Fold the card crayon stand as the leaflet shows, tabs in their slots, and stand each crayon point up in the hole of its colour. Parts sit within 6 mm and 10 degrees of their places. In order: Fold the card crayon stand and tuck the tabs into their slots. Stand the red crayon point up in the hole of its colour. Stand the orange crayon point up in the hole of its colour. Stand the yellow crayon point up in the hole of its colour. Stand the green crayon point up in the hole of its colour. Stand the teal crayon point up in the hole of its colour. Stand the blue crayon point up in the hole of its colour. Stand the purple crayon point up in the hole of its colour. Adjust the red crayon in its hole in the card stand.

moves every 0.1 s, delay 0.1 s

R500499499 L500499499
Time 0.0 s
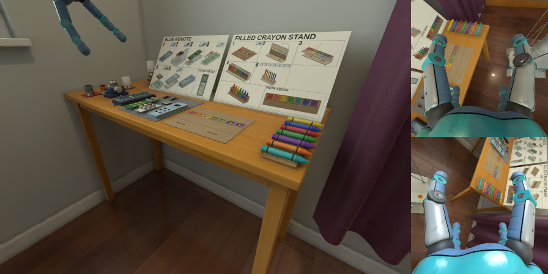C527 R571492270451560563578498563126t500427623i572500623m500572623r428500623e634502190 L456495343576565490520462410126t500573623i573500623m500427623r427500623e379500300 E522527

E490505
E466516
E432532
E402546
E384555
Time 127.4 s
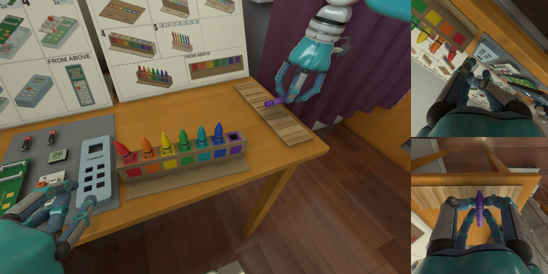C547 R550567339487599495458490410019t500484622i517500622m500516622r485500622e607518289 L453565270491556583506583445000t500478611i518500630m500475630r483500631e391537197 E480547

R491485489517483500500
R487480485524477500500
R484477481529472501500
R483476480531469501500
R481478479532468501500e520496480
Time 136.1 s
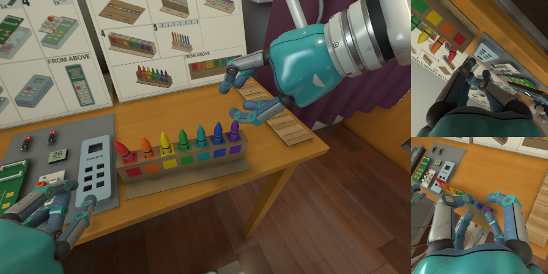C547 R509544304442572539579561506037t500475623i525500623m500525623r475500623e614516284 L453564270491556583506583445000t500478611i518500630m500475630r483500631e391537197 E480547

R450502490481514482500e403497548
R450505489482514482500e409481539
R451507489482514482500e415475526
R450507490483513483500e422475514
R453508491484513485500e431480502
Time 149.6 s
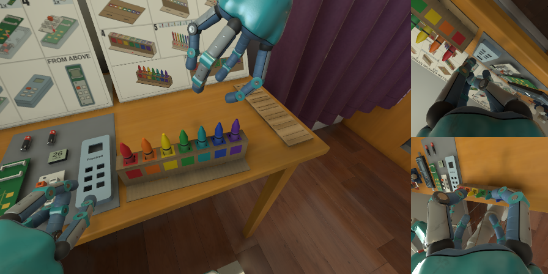C547 R500538307452587498575540448060t500463623i537500623m500537623r463500623e596511301 L453564270491556583506583445000t500479611i518500630m500476630r483500631e391537197 E480547

hold
hold
hold
Lt500498498
hold
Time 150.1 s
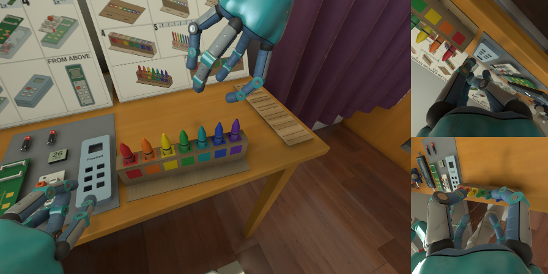C547 R501538307451587498575541448060t500463623i537500623m500537623r463500623e596511301 L453564270491556583506583445000t500479611i518500630m500476630r483500631e391537197 E480547

hold
hold
hold
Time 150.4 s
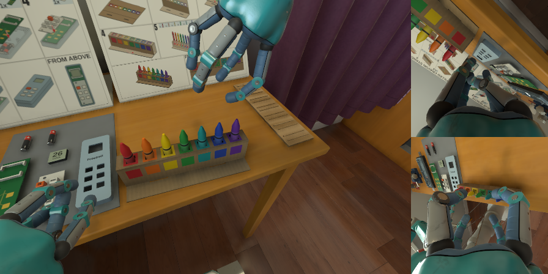C547 R500538307451587498575540448060t500463623i537500623m500537623r463500623e596511301 L453564270491556583506583445000t500478611i518500630m500475630r483500631e391537197 E480547

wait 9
Lm500504500
hold
hold
Lm500504499
hold
hold
hold
hold
Lt500498499
Lt500498498
Lt500498498
Lt500497497m500503499
Lt500498498
done
